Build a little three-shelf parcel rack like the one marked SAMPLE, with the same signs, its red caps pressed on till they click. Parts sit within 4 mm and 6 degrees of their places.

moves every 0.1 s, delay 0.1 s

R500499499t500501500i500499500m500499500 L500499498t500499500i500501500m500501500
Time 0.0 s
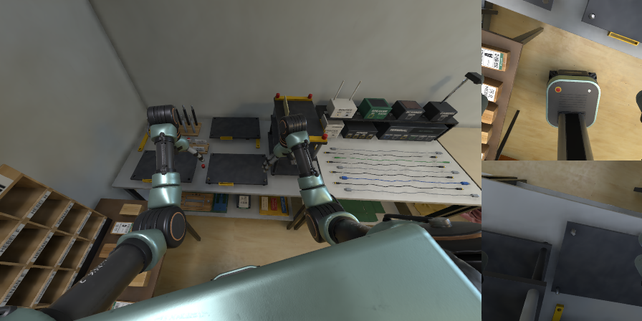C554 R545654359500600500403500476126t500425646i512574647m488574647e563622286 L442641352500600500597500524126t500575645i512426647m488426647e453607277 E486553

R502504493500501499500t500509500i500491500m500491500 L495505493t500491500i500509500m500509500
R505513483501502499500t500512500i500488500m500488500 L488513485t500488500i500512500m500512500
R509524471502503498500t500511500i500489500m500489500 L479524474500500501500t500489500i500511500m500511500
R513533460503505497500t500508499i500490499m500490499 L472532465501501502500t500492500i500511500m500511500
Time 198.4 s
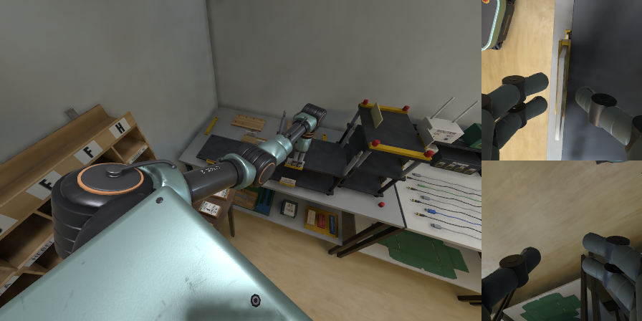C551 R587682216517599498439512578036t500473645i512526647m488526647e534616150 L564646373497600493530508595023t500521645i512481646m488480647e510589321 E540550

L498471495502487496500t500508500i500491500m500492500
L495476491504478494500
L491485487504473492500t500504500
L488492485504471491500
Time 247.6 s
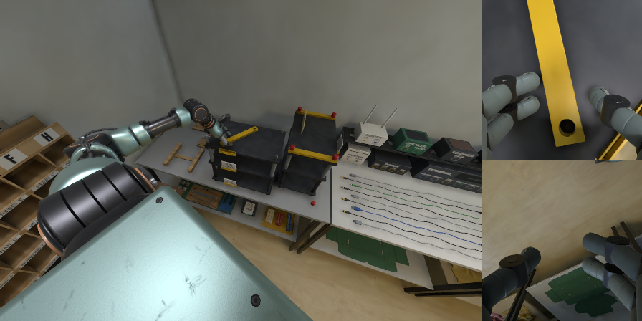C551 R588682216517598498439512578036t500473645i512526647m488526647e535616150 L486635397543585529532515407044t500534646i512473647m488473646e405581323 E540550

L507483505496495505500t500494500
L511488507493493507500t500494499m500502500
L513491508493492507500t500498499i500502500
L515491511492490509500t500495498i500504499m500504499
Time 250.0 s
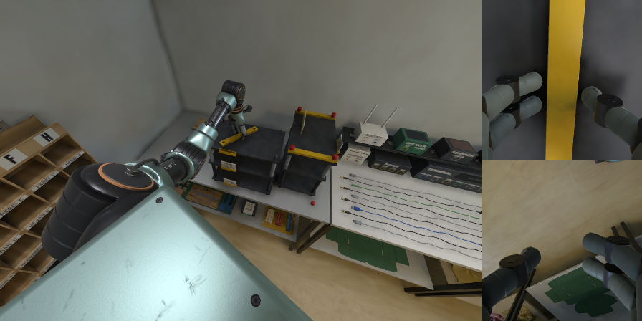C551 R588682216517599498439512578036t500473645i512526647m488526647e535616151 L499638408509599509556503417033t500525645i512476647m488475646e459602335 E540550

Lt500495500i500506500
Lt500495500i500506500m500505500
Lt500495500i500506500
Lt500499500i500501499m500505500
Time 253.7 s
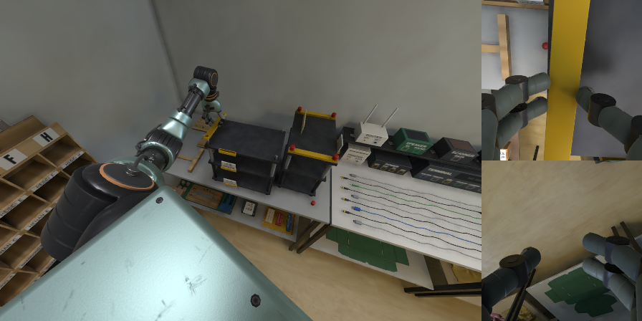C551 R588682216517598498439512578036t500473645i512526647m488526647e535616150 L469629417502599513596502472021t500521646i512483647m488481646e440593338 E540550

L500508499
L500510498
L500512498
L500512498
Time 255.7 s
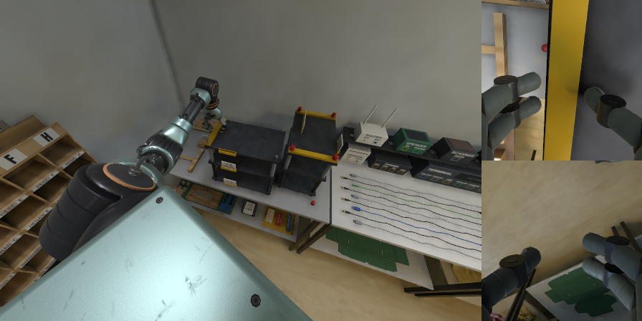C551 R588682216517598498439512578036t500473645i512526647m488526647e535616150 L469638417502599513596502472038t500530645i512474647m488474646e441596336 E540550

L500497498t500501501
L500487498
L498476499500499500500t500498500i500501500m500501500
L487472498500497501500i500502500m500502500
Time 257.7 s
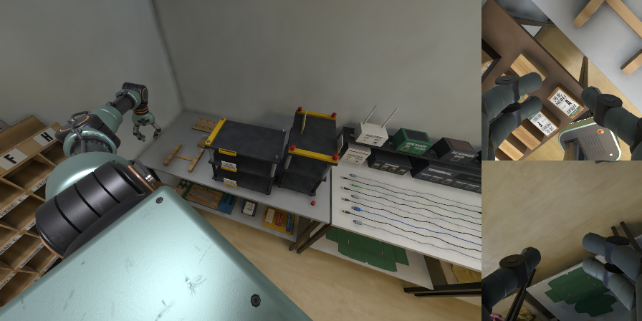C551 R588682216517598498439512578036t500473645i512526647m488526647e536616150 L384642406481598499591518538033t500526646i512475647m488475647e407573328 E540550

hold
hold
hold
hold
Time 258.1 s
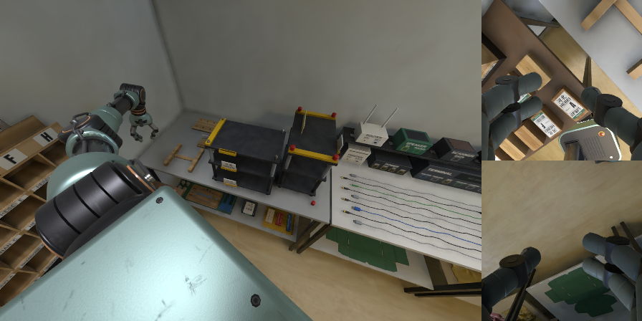C551 R588682216517598498439512578036t500473645i512526647m488526647e536616150 L383642406480598499590519539033t500526646i512475647m488475647e407573328 E540550

hold
hold
L502499499
hold
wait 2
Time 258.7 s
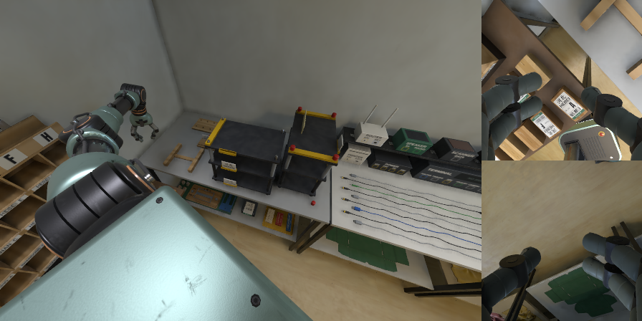C551 R588682216517598498439512578036t500473645i512526647m488526647e535616150 L383642406480598499590519539033t500526646i512475647m488475647e407573328 E540550

B500501498
B501504492
B501508484
B502512475
B503517467
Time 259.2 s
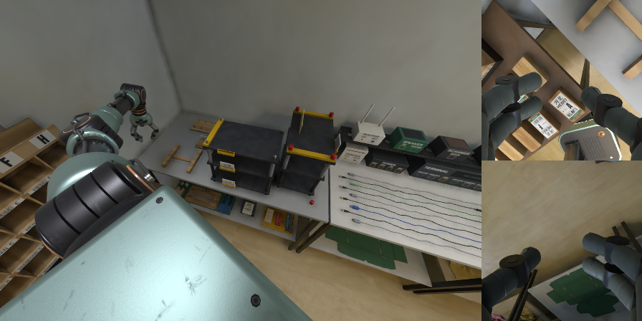C550 R588682216517599498439512578036t500473645i512526647m488526647e534616151 L383642406480598499590519539033t500526646i512475647m488475647e407573331 E540550

B504521459
B505525452
B505528444
B506531437
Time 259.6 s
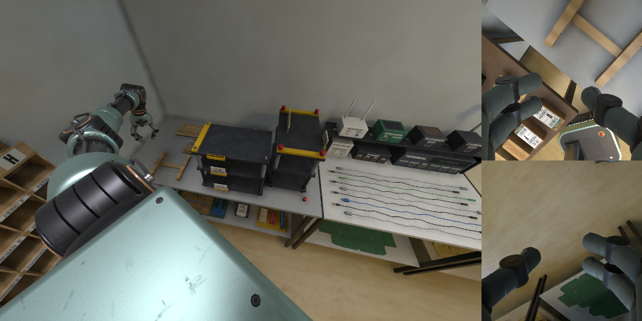C551 R588682216517598498439512578036t500473645i512526647m488526647e533616151 L383642406480598499590519539033t500526646i512475647m488475647e408573332 E540550

B507534431
B508536428
B509538423
B509540419
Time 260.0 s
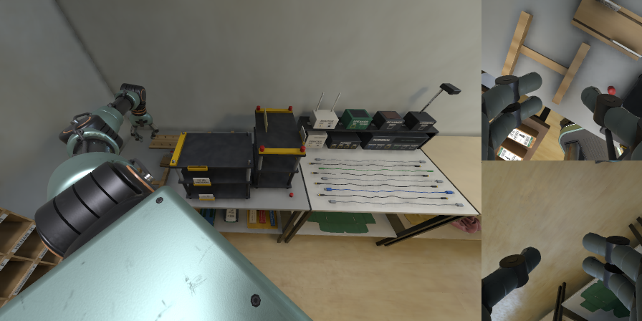C551 R588682216517598498439512578036t500473645i512526647m488526647e532616151 L383642406480598499590519539033t500526646i512475647m488475647e409573333 E540550

B509542415
B509542415
B510543414
B510543413
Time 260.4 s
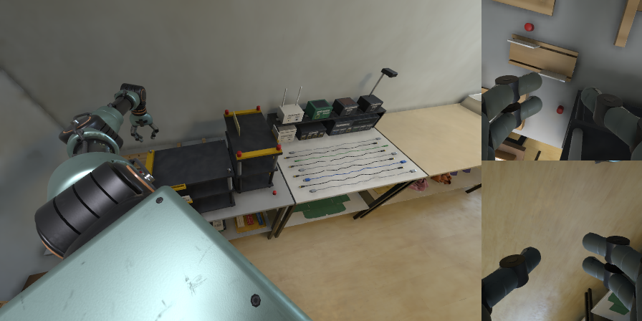C551 R588682216517598498439512578036t500473645i512526647m488526647e532616151 L383642406480598499590519539033t500526646i512475647m488475647e409573333 E540550

B510542414
B509541416
B509540420
B508538423
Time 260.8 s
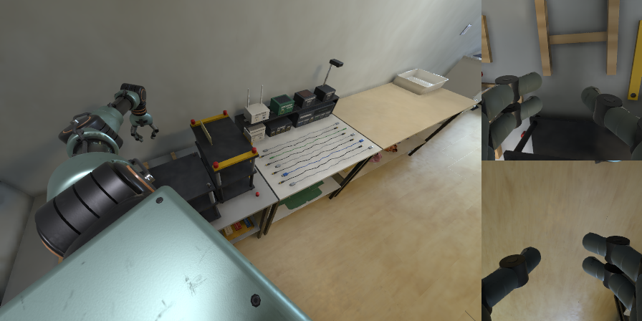C551 R588682216517598498439512578036t500473645i512526647m488526647e533616150 L383642406480598499590519539033t500526646i512475647m488475647e409573332 E540550

B508536428
B507533433
B506530440
B505526447
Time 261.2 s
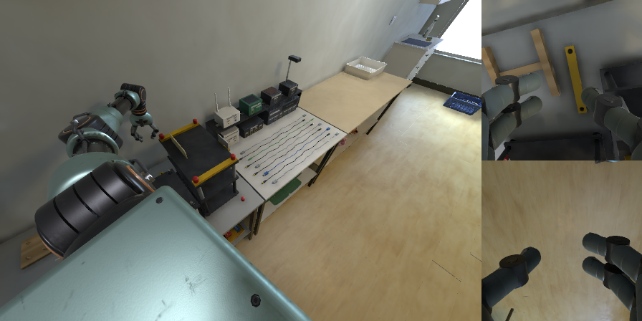C551 R588682216517598498439512578036t500473645i512526647m488526647e534616150 L383642406480598499590519539033t500526646i512475647m488475647e409573331 E540550

B504523455
B504519462
B503515470
B502511477
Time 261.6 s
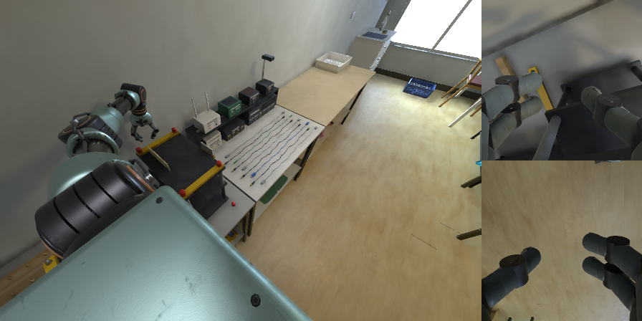C551 R588682215517598498439512578036t500473645i512526647m488526647e535616150 L383642406480598499590519539033t500526646i512475647m488475647e408573329 E540550

B501507486
hold
hold
hold
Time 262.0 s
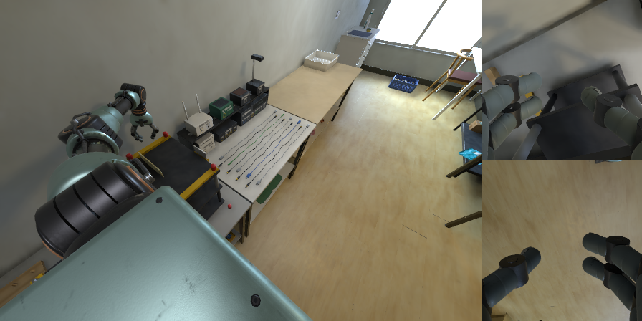C551 R588682215517598498439512578036t500473645i512526647m488526647e536616149 L383642406480598499590519539033t500526646i512475647m488475647e407573328 E540550

hold
hold
hold
E503498
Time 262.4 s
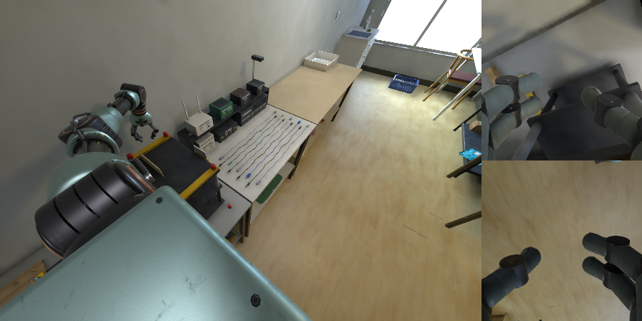C551 R588682216517598498439512578036t500473645i512526647m488526647e535616150 L383642406480598499590519539033t500526646i512475647m488475647e407573329 E540550

E521491
E550480
E578469
E591464
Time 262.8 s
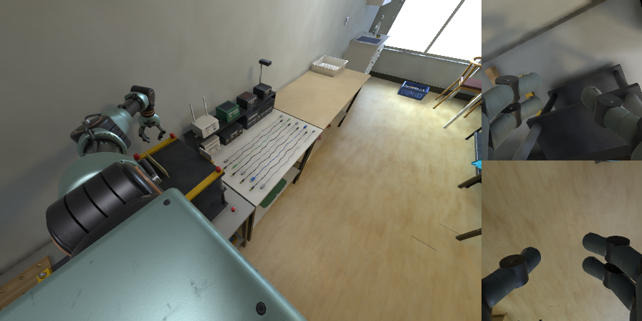C548 R586683206517598496448512584036t500473645i512526647m488526647e527617146 L403643417480598501594519529033t500526646i512475647m488475647e418574338 E546547

E579468
E550480
hold
hold
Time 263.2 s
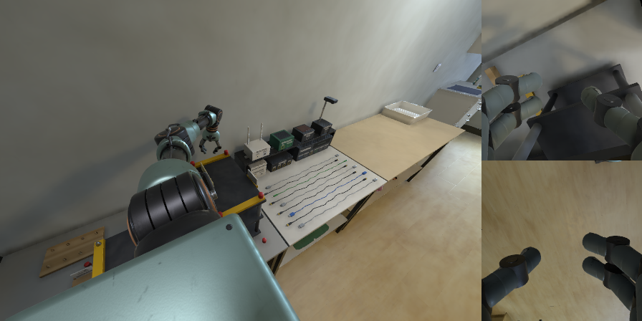C541 R575686180515598491476512596036t500473645i512526647m488526647e500620141 L464646437481598508598519499033t500526646i512475647m488475647e455577356 E564540

hold
hold
hold
hold
L488503494498498502500
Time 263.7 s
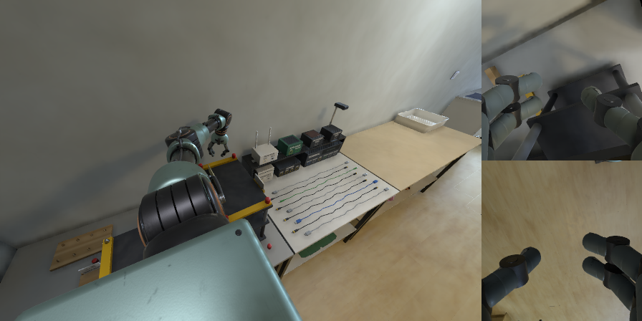C541 R574686179515598491478512597036t500473645i512526647m488526647e499620141 L468646438481598508598519498033t500526646i512475647m488475647e457577357 E565540

L475508488496496504500
L461514480494493506500
L451518473491491507500
L447520467490491507500
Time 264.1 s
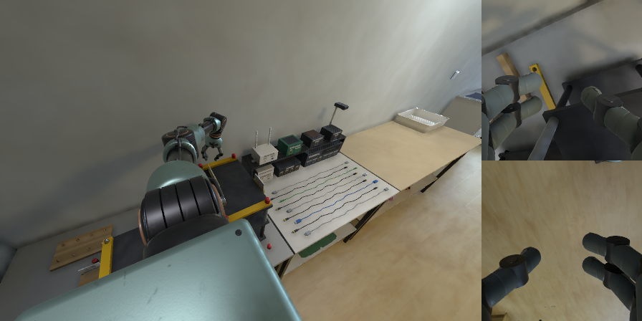C541 R574686179515598491477512597036t500473645i512526647m488526647e499620141 L453652430473596497596527504033t500526646i512475647m488475647e453576356 E565540

L446520465489491506500
L448519465490491504500
L449523465492491502500
L452531468497491500500
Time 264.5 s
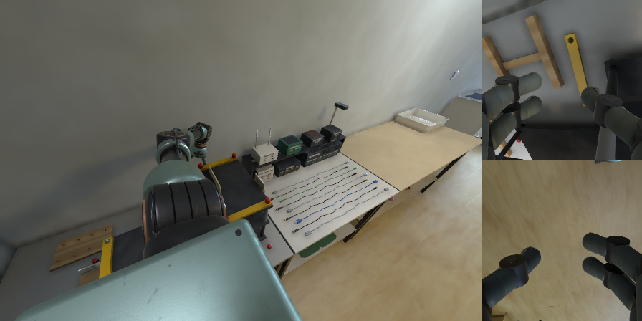C541 R574686179515598491478512597036t500473645i512526647m488526647e499620141 L432661416469593480593533512033t500526646i512475647m488475647e448576354 E565540

L457540470502491497500
L468548475508491494500
L478555475513491493500
L493557474515491492500
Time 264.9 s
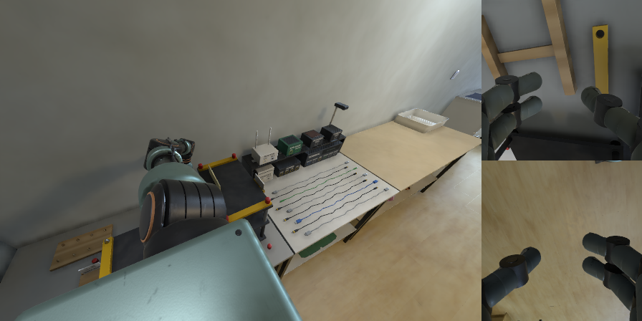C541 R574686179515598491478512597036t500473645i512526647m488526647e499620141 L418681405479597486593525528033t500526646i512475647m488475647e440581347 E565540

L505557471515491492500
L522550473514492492500
L534541476513494494500
L535527483511496495500
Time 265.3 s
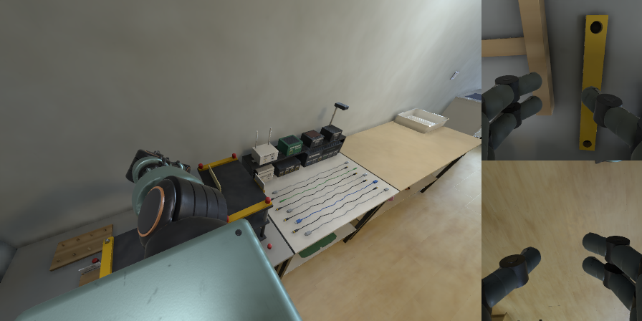C541 R574686179515598491478512597036t500473645i512526647m488526647e499620142 L425703395489599503591508541033t500526646i512475647m488475647e432586339 E565540

L527515490507497496500
L515506495504498498500
hold
hold
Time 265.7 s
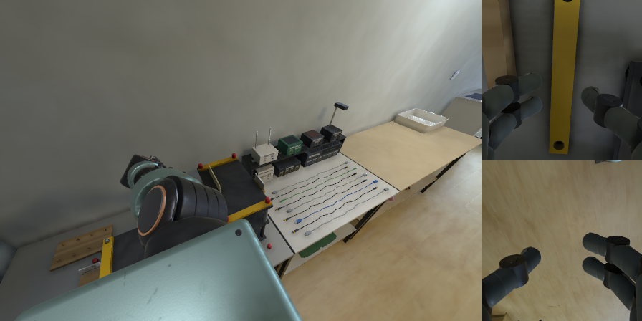C541 R574686179515598491478512597036t500473645i512526647m488526647e499620142 L432707392492599510590502544033t500526646i512475647m488475647e430587337 E565540

L500499499
hold
L501500499
L501506499
L500514499
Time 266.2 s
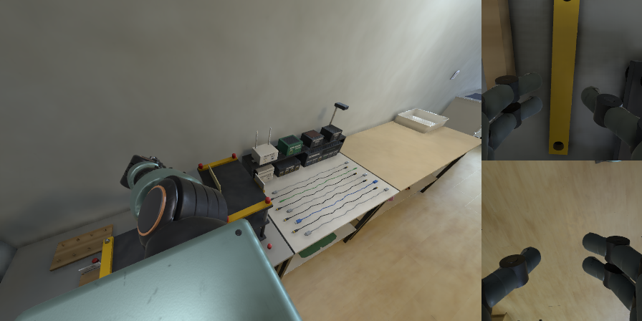C541 R574686179515598491478512597036t500473645i512526647m488526647e499620142 L432708392492599510590502545033t500526646i512475647m488475647e430589337 E565540

L501520499
L501522499
L501519499
L501515499
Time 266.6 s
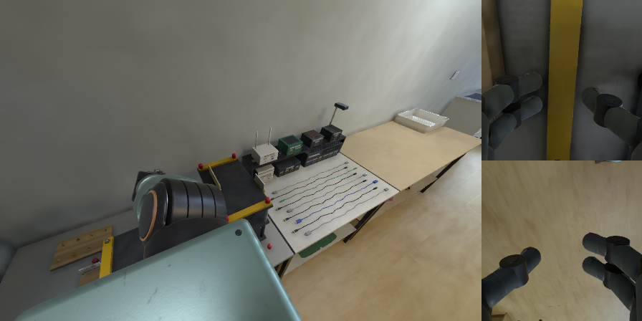C541 R574686179515598491478512597036t500473645i512526647m488526647e499620142 L432717392493599510589502545033t500526646i512475647m488475647e436600333 E565540

L500508499
L500502499
hold
Lt500496500i500505500m500504500
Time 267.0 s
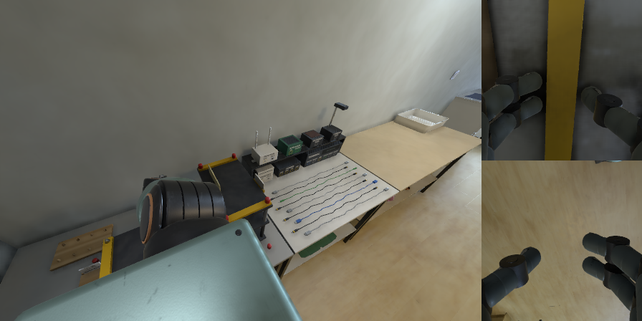C540 R574686179515599491477512597036t500473645i512526647m488526647e499620142 L432719393492599510590502544033t500526645i512475647m488475646e438603333 E565540

Lt500495500
Li500505500
Lt500495500i500505500m500505500
Lt500495500i500505500
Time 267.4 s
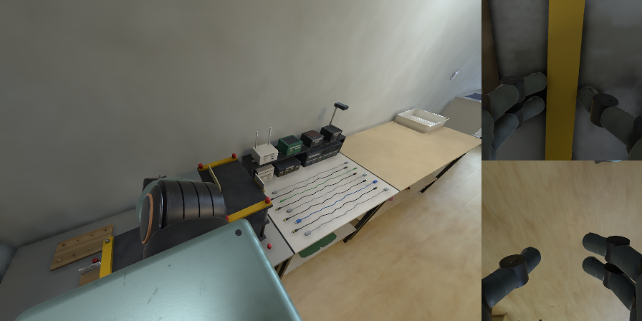C540 R574686179515598491478512597036t500473645i512526647m488526647e499620142 L432719392492599510590502544026t500522646i512480647m488478646e438603333 E565540

Lt500495500i500501500m500504500
Lt500500499m500504500
Lt500497499i500503499m500501500
Lt500494498i500507498m500503499
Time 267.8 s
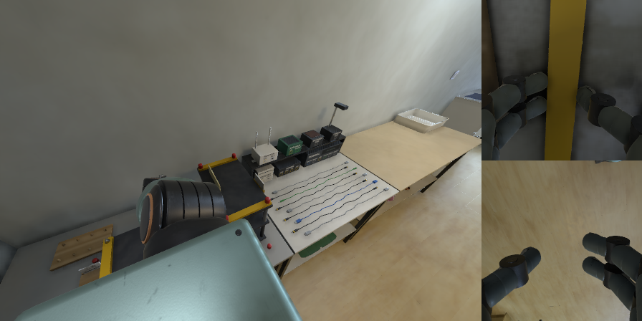C540 R574686179515598491478512597036t500473645i512526647m488526647e499620142 L432719392492599510590502544024t500522646i512481647m488481646e438603333 E565540

Lt500490497i500508498m500504499
Lt500489497i500508498m500505499
Lt500490497
Lm500506498
Li500508497
L500501499500500500500
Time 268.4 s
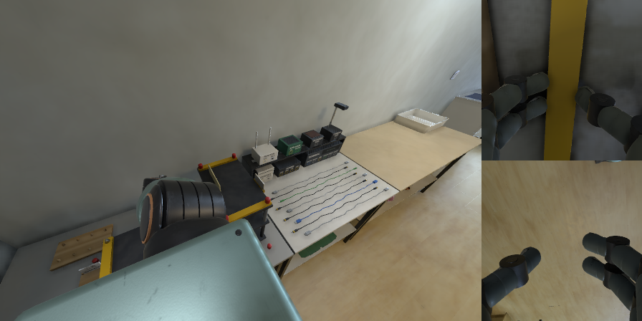C540 R574686179515598491478512597036t500473645i512526647m488526647e499620142 L432719392492599510590502544021t500520645i512482647m488481646e438603332 E565540

hold
L500499499
L500488500
L499474501499502500500
L492463503497509500500
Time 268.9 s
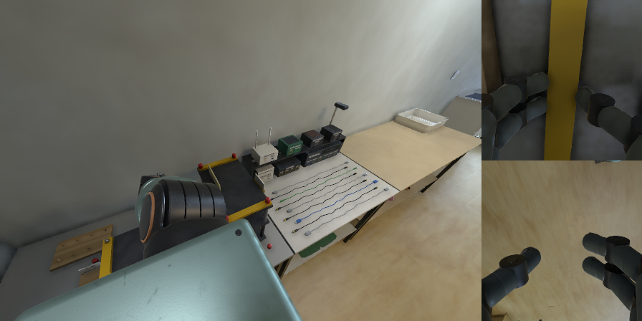C541 R574686179515598491478512597036t500473645i512526647m488526647e499620141 L432715392493599510590503543021t500520645i512482647m488481646e434597333 E565540

L485460504495516500500
L484467505495517500500
L486476506495516499500
L486481506495515499500
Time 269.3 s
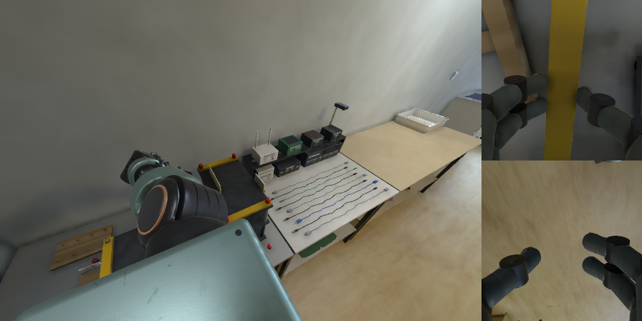C540 R574686179515598491478512597036t500473645i512526647m488526647e499620142 L426701395494600504598504522021t500520645i512482647m488481646e431583340 E565540

L485480506495516499500
L481474507494521500500
L477468509492525499500
L479470508493523499500
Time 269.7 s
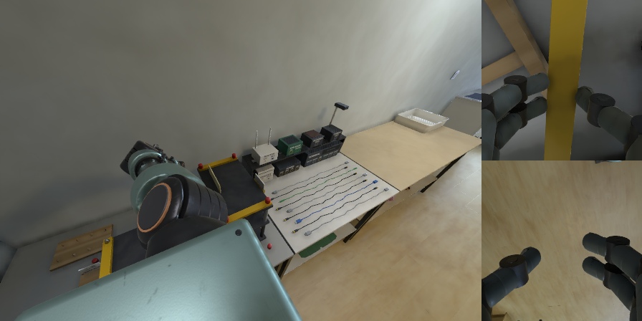C541 R574686179515598491478512597036t500473645i512526647m488526647e499620141 L418691398496600496600504492021t500520645i512482647m488481646e432578343 E565540

L484477506495518499500
L491486503497511500500
hold
hold
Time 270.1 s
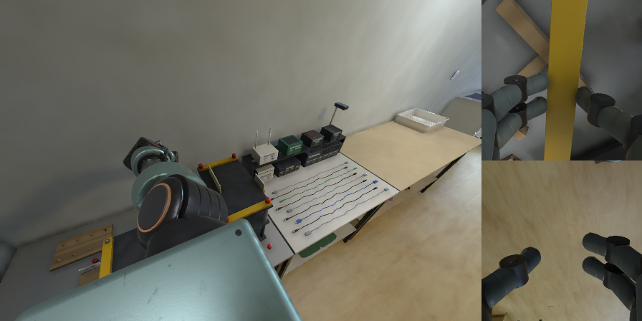C541 R574686179515598491478512597036t500473645i512526647m488526647e499620141 L413685400496600492597502475021t500520645i512482647m488481646e433577344 E565540

hold
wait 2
B497496506
B491489517
B485480530
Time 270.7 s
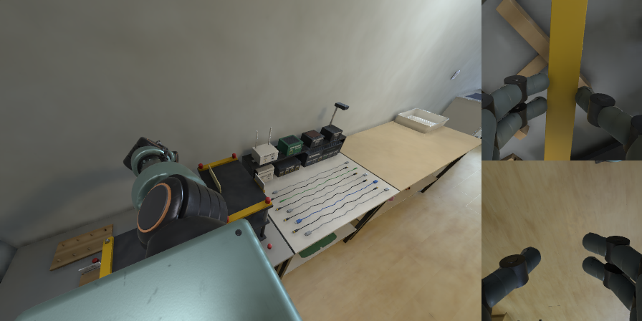C541 R574686178515598491478513597036t500473645i512526647m488526647e499620139 L413686399496600492597502475021t500520645i512482647m488481646e431577342 E565540

B480472542
L497495493 B475465553
B470459563
B467454571
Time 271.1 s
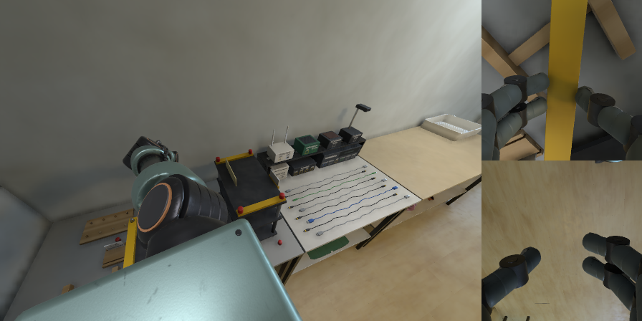C541 R574686178515598491477513597036t500473645i512526647m488526647e501620137 L413686399495600492597502475021t500520645i512482647m488481646e429577339 E565540

B466451574
B464448579
B463446581
B464447580
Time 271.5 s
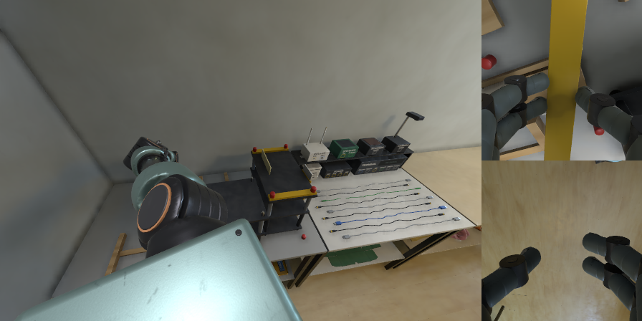C541 R574686178515598491478513597036t500473645i512526647m488526647e501620137 L413686399496600492597502475021t500520645i512482647m488481646e429577338 E565540

B467451574
B468453572
B471458564
B475465554
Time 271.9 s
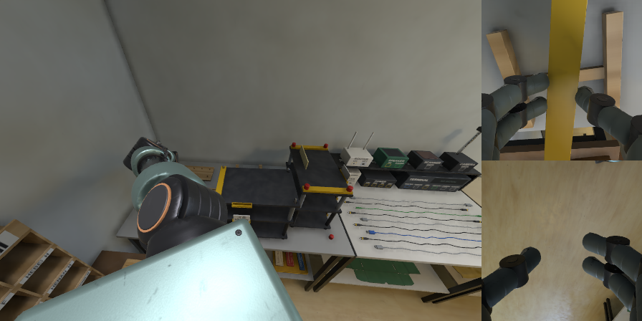C540 R574686179515598491478512597036t500473645i512526647m488526647e501620140 L414685400496600492597502476021t500520645i512482647m488481646e431578342 E565540

B479472545
B484479534
B490487521
hold
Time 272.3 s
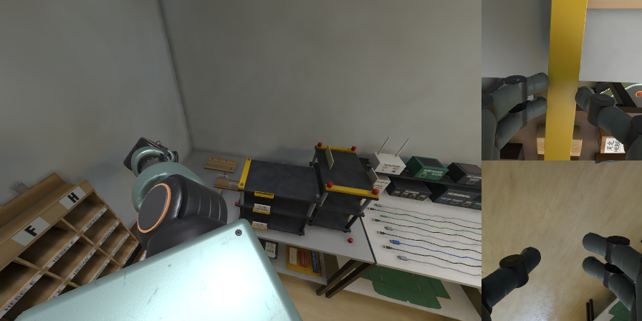C540 R574686179515598491478512597036t500473645i512526647m488526647e500620143 L414685400496600492597502476021t500520645i512482647m488481646e433578345 E565540

hold
hold
hold
hold
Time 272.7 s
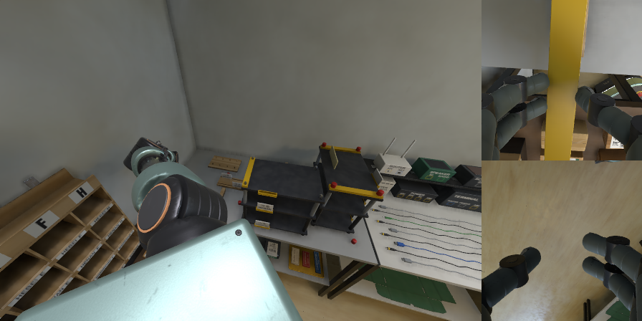C541 R574686179515598491478513597036t500473645i512526647m488526647e499620141 L413686399496600492597502475021t500520645i512482647m488481646e433578344 E565540

hold
hold
hold
hold
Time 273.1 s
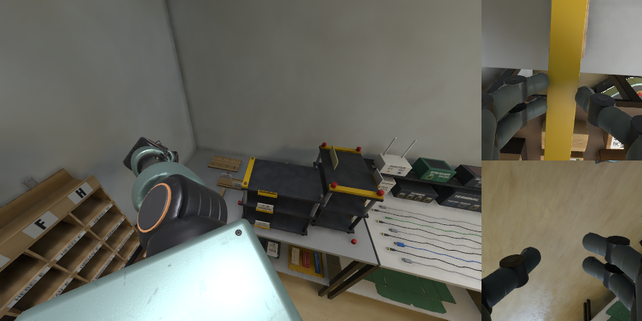C540 R574686179515598491477512597036t500473645i512526647m488526647e499620142 L413685400496600492597502475021t500520645i512482647m488481646e433577345 E565540

L503498501
L512494505499500500500
L524488510497500500500
L539480516496501501500
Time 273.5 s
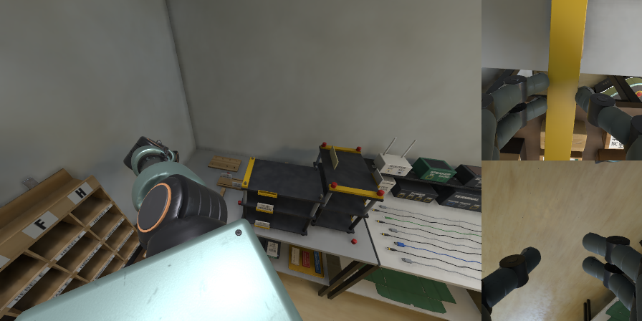C541 R574686179515598491478512597036t500473645i512526647m488526647e499620141 L416684401496600491597502476021t500520645i512482647m488481646e435577346 E565540

L550475521496501501500
L557471523496501500500
L557469521496500500500
L556466518497500500500
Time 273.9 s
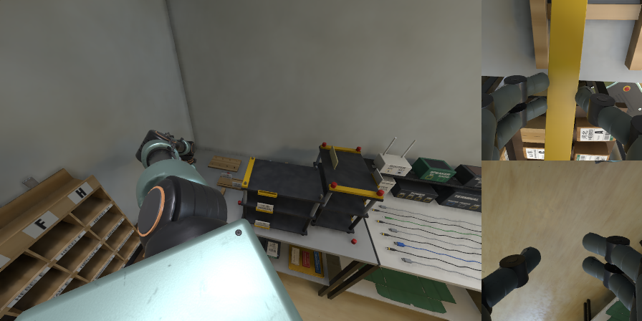C541 R574686179515598491478512597036t500473645i512526647m488526647e499620141 L437674410495599485597501474021t500520645i512482647m488481646e443574352 E565540

L554465515498500500500
L554464513
L554462512
L553461509
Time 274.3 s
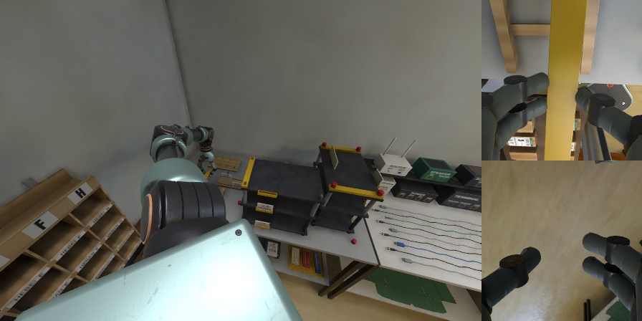C541 R574686179515598491478512597036t500473645i512526647m488526647e499620141 L460660417495598483597501474021t500520645i512482647m488481646e449572355 E565540

L554460507501500499500
L554459505503500498500
L553459503503500498500
L554460500504500498500
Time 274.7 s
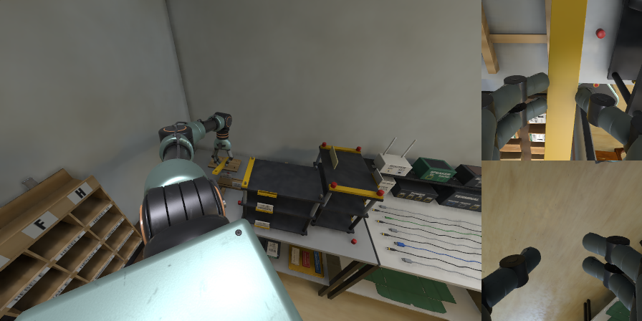C541 R574686179515598491478512597036t500473645i512526647m488526647e499620141 L482644421496599485597500474021t500520645i512482647m488481646e454573357 E565540

L555463497504500497500
L558466495505500497500
L559472492506499497500
L563479488506499496500
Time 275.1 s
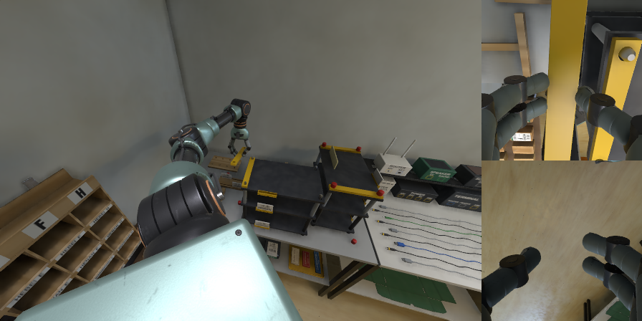C541 R574686179515598491478512597036t500473645i512526647m488526647e499620141 L506629420499600491597499474021t500520645i512482647m488481646e465580358 E565540

L563486486505500496500
L564494482505500497500
L564499479505500498500
L562503477505499498500
